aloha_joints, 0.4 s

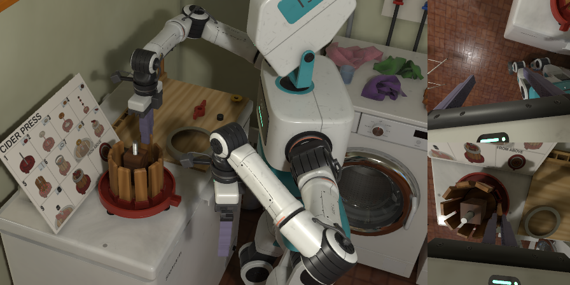R joints 106 26 -94 93 -76 92 90, 461 -92 188, 0 -1 -100, -39 -92 1, 11. L joints 153 83 -117 131 -61 111 -128, 270 340 259, 0 0 -100, 0 -100 0, 128. Torso joints 379. Base. Camera 377 1271 1243, -6 -78 -62, -100 5 5
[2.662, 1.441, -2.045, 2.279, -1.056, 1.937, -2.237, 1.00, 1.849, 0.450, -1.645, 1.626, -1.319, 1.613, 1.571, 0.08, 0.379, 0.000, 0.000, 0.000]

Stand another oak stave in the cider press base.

[2.662, 1.441, -2.045, 2.279, -1.056, 1.937, -2.237, 1.00, 1.816, 0.460, -1.665, 1.655, -1.357, 1.571, 1.585, 0.00, 0.379, 0.000, 0.000, 0.000]
